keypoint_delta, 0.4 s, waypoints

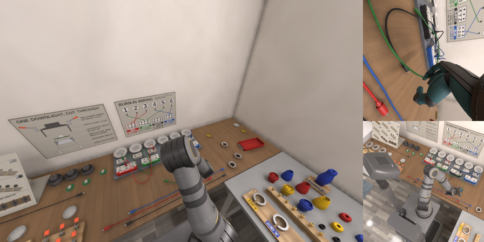R 150 696 485, 49 83 26, -47 0 88, 11, tips 15 23 90, 14 56 92, 5 36 62. Base. Camera 756, 0 57 82, 100 0 0

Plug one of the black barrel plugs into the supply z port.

R500507501502499495497499506t499494500i499507499m500500500 B500500500
